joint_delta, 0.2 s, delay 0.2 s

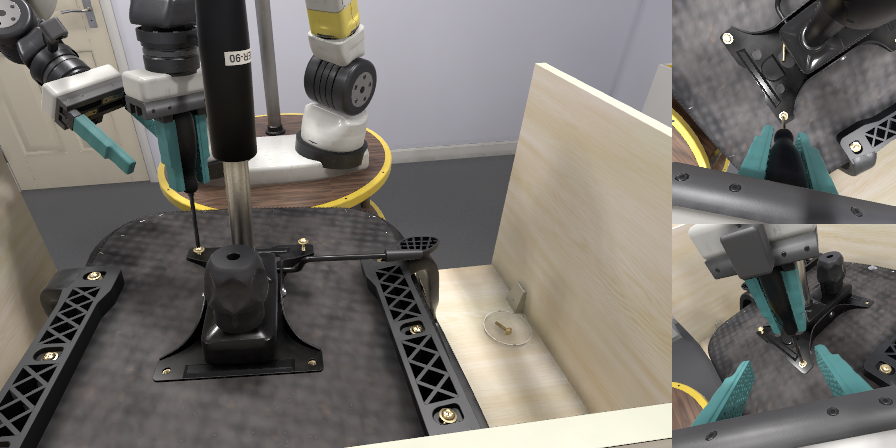R joints -14 -11 -45 137 51 55 -121, 434 -174 369, 47 68 -57, 82 -57 0, 74. L joints -46 20 -13 99 -2 62 76, 495 -113 353, 6 -6 -100, 65 -75 8, 27. Camera 1071 21 645, -82 10 -56, 13 99 -2

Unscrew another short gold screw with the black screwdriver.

L453503440505523494813473
